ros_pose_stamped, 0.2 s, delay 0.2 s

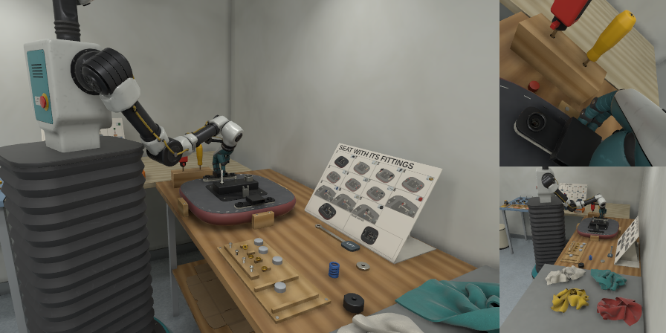R 557 -51 74, 0 -1 -100, 37 93 -1, 43, tips 15 17 124, 23 76 125, 6 76 125, -10 43 56, -22 42 51. Base. Camera -408 -1043 473, 74 62 -26, 65 -76 2
pose: {position: {x: 0.5574, y: -0.0507, z: 0.0738}, orientation: {x: 0.189, y: 0.982, z: -0.003, w: 0.001}}
gripper: {position: 0.0434}
thumb: {thumb_x: 0.0155, thumb_y: 0.0174, thumb_z: 0.1242}
index: {index_x: 0.0232, index_y: 0.0759, index_z: 0.1252}
middle: {middle_x: 0.0063, middle_y: 0.0758, middle_z: 0.1249}
ring: {ring_x: -0.0100, ring_y: 0.0430, ring_z: 0.0559}
little: {little_x: -0.0217, little_y: 0.0415, little_z: 0.0511}
base: {forward: 0.0000, left: 0.0000, turn_left: 0.000}

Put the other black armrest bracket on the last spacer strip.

pose: {position: {x: 0.5581, y: -0.0491, z: 0.0709}, orientation: {x: 0.189, y: 0.982, z: -0.003, w: 0.001}}
gripper: {position: 0.0281}
thumb: {thumb_x: 0.0166, thumb_y: 0.0394, thumb_z: 0.1192}
index: {index_x: 0.0223, index_y: 0.0648, index_z: 0.1233}
middle: {middle_x: 0.0059, middle_y: 0.0660, middle_z: 0.1220}
ring: {ring_x: -0.0101, ring_y: 0.0432, ring_z: 0.0557}
little: {little_x: -0.0210, little_y: 0.0407, little_z: 0.0520}
base: {forward: -0.0001, left: -0.0002, turn_left: 0.000}
